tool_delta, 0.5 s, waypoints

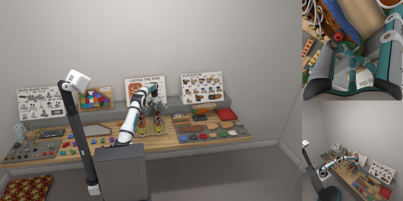R -1 1070 1575, 7 100 2, 5 -2 100, 14, tips 0 -15 133, 108 -35 133, 9 12 132, -9 12 133, -112 -36 130. Base. Camera 1203, -3 53 85, 100 5 0

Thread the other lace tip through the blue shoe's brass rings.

R494501500502513510500t500500500i505499496m500500500r500500500l500500500 B500500500
